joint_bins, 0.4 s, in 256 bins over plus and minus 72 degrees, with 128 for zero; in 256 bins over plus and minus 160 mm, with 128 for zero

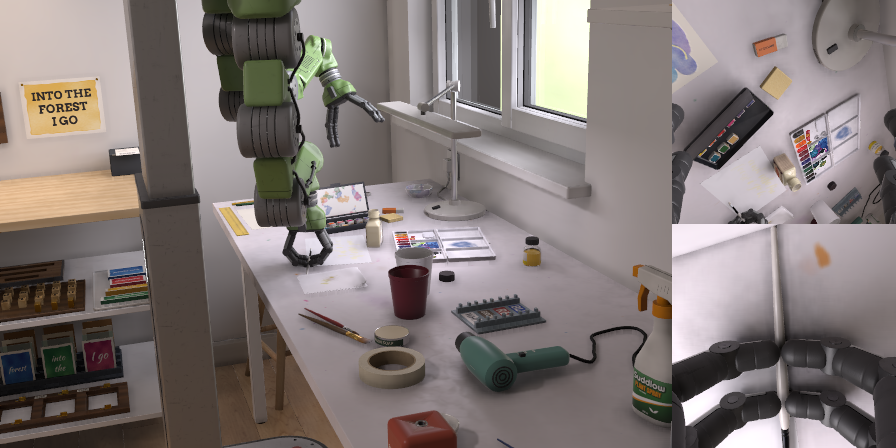R joints -69 -17 30 87 137 124 44, 201 113 -2, 0 0 -100, -95 31 0, 0, tips 18 -10 130, 18 7 130, -18 8 130, -18 -10 130. L joints 55 12 67 31 145 156 -144, 447 512 237, 30 -40 -87, 75 -47 48, 126, tips 18 74 147, 18 -74 147, -18 -74 147, -18 74 147. Torso joints 713. Base. Camera -217 -1787 649, 24 93 -27, 96 -26 -5

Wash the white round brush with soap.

128 128 129 128 127 129 127 0 128 130 127 128 125 125 128 125 125 128 131 126 128 128 128 128 128 128 128 255 128 128 128 128 128 128 128 128 128 128 128 128 128 128 128 128
